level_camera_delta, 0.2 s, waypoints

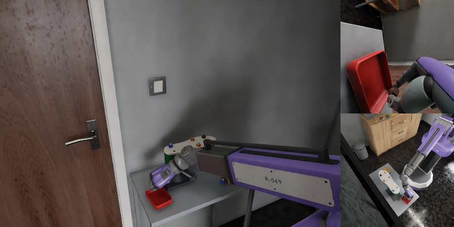R -86 703 766, -44 79 43, -69 0 -72, 0, tips 16 35 122, 17 62 122, 7 33 70, -8 29 64, -17 31 56. Base. Camera 755, -1 41 91, 100 2 0

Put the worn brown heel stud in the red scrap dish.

R500523499500500500500t501513495i501486496m500500501r500500499l500500500 B500500500
